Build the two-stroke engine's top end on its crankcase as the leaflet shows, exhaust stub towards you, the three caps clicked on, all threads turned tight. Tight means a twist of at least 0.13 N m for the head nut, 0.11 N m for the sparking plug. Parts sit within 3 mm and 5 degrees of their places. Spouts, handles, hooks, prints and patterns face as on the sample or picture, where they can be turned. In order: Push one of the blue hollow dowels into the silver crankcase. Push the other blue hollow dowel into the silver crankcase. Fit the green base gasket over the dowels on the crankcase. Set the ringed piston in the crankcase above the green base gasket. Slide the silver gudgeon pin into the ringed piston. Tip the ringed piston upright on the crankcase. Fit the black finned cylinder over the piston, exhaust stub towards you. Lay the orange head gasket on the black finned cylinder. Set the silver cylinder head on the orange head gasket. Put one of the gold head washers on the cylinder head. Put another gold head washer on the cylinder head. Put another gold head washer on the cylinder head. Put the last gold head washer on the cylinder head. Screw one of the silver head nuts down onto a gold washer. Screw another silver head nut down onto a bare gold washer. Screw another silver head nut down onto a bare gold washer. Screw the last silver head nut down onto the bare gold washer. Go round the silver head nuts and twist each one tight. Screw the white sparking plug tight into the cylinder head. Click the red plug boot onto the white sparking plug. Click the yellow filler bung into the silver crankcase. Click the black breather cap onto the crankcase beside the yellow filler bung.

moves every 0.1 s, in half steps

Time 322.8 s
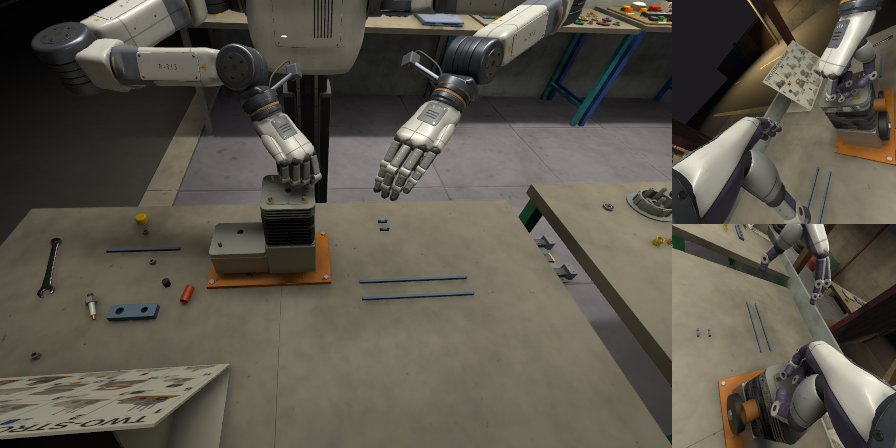C546 R486601375500600500576500435008t518531606i518564608m506543574r490540566l479539560e385558404 L534588364489598487564518575096t515519619i521388621m504388622r488387618l472389598e615529443

R505500487
hold
hold
hold
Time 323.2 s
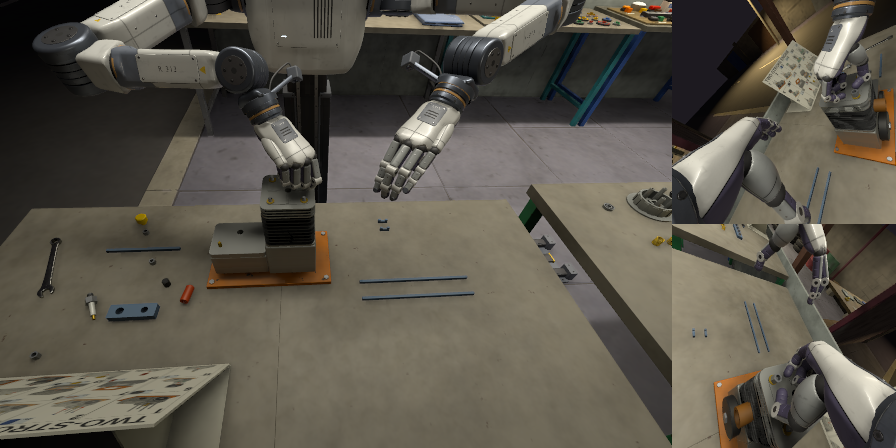C546 R487601373500600500576500435008t517530606i518564608m506543574r490540566l479539560e386558404 L534588364488598487564518575096t515519619i521388621m504388622r488387618l472389598e615529443

R498502500
R502502500
R514502499
R527502499
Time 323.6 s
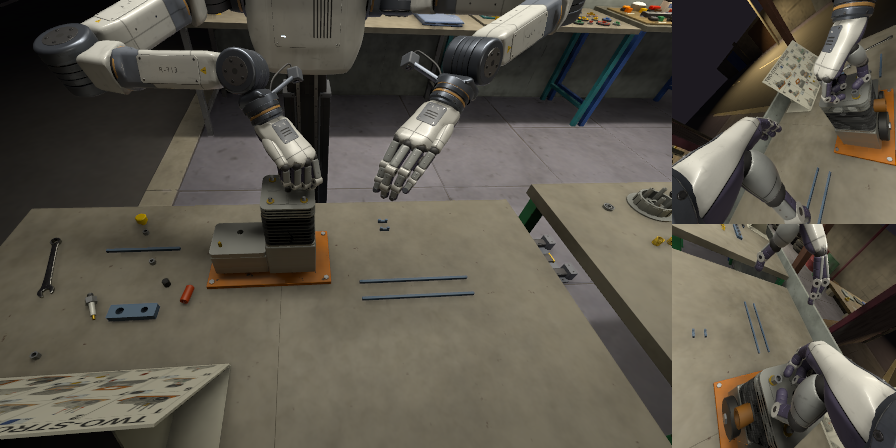C546 R487602373500600500576500435008t517530606i518564608m506543574r490540566l479539560e387558403 L534588364489598487564518575096t515519619i521388621m504388622r488387618l472389598e615529443

R529500507
R523500519
R515500531e507498495
R507500538t506502499
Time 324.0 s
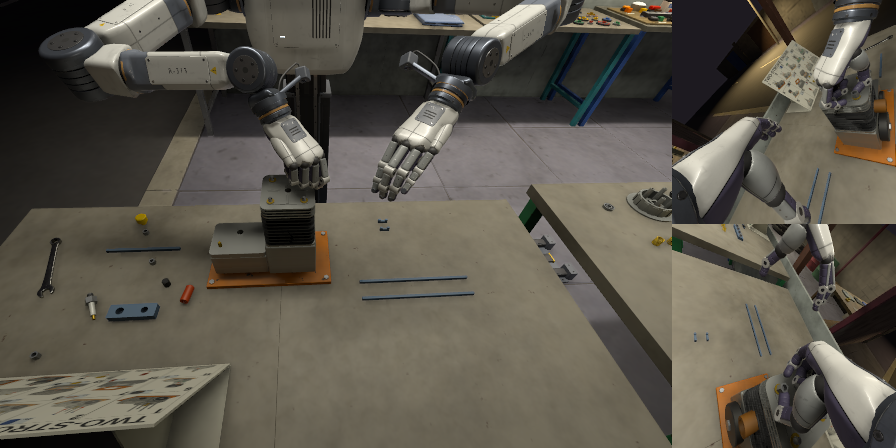C546 R490602375500600500576500435010t512528607i518564608m506543574r490540566l479539560e389559402 L533588364489598487564517575096t515519619i521388621m504388622r488387618l472389598e615529443

R493500529t507503499
R476500510t502501500
R467500490
R471500478t499500500
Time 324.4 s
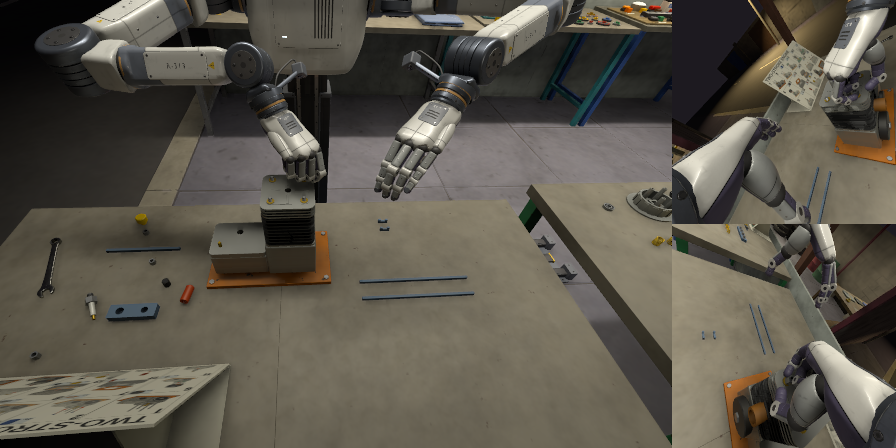C546 R488602379501600500576499436008t519531606i518565608m506543574r490540566l479539560e386558404 L534588364488598487564518575096t515519619i521388621m504388622r488387618l472389598e615529443

R485502469t499500500
R500502469
R518500479
R530500491
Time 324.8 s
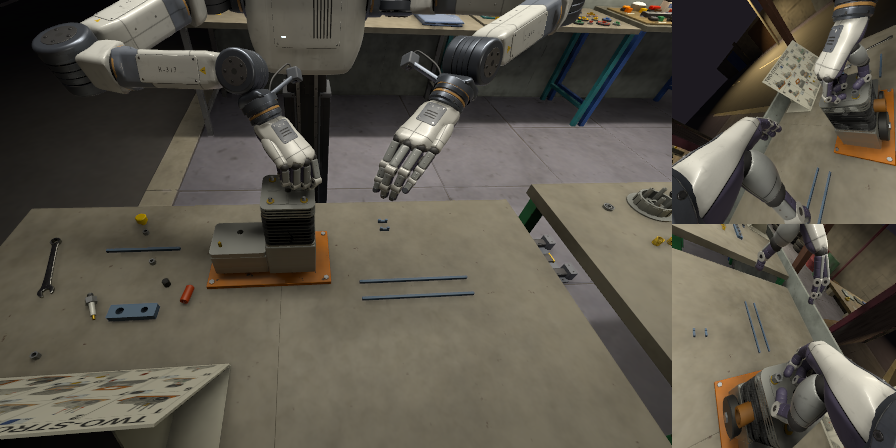C546 R487602373500600500576500435008t518530606i518564608m506543574r490540566l479539560e386558403 L534588364489598487564517575096t515519619i521388621m504388622r488387618l472389598e615529443

R531500506
R525500521
R514500533
R507500538t506502499
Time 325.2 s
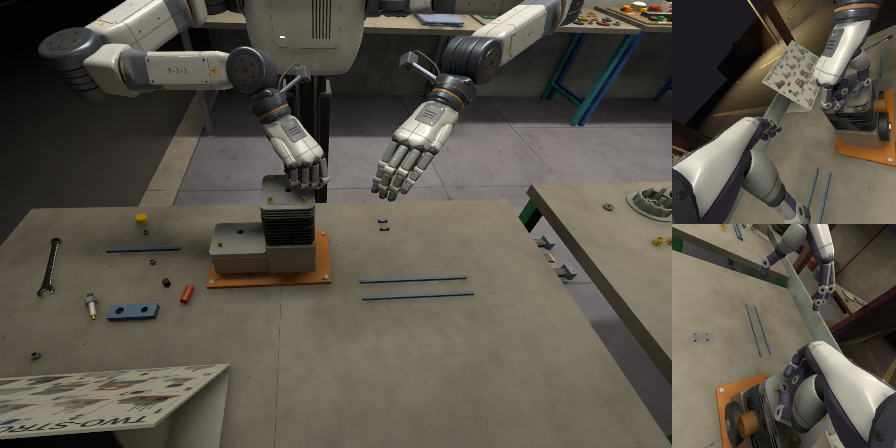C546 R490602376500600500576500435009t513529607i518563608m506543574r490540566l479539560e389559402 L533588364489599487564517575096t515519619i521388621m504388622r488387618l472389598e615529443

R495500529t507502499
R477500512t502501500
R467500492t499500500
R471502478e478488510
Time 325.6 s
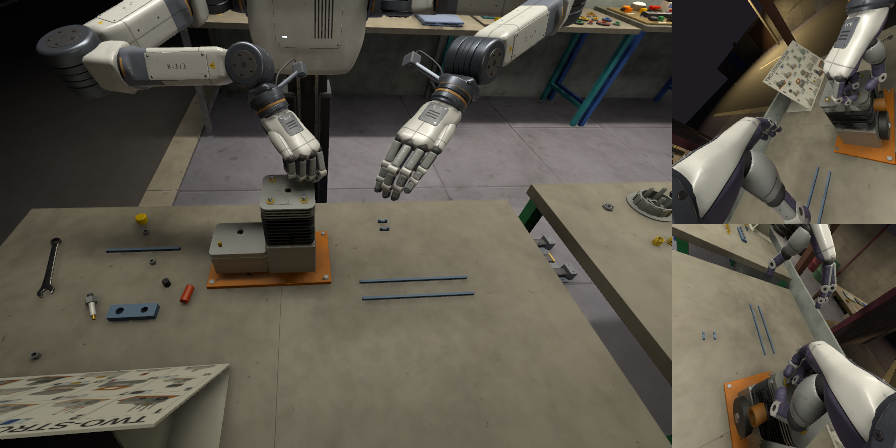C546 R488601379501600500577499436008t518531606i518565608m506543574r490540566l479539560e386559404 L534588364488598487564518575096t515519619i521388621m504388622r488387618l472389598e615529443

R482502466
R500502469
R518500479
R530498489
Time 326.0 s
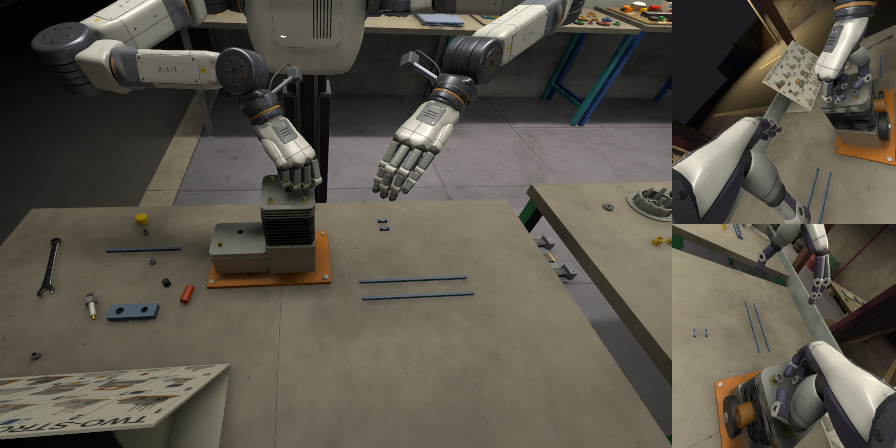C546 R487602373500600500576500435008t517531606i518564608m506543574r490540566l479539560e387558403 L533588364489598487564517575096t515519619i521388621m504388622r488387618l472389598e615529443

R531498506
R525500521
R514500533
R507500540t507500500
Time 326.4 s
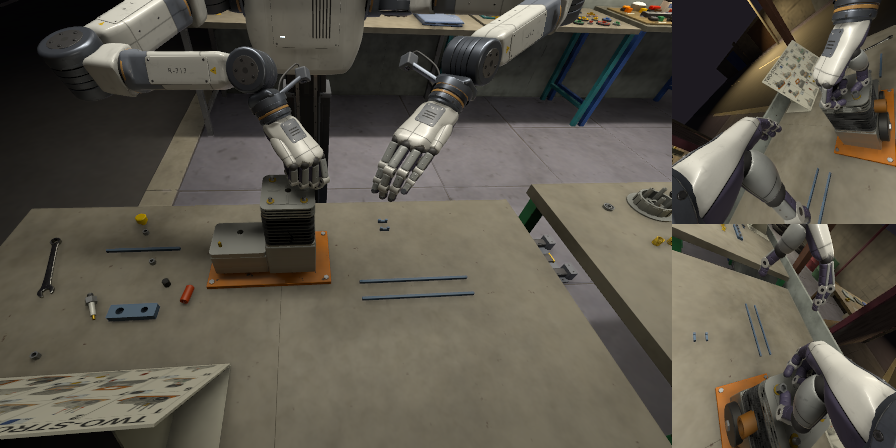C546 R490602375500600500576500435008t511530607i518564608m506543574r490540566l479539560e389558402 L533588364489599487564517575096t515519619i521388621m504388622r488387618l472389598e615529443

R494500533t509501500
R479500514t504501499
R469500492t500500499
R472502476t498500500
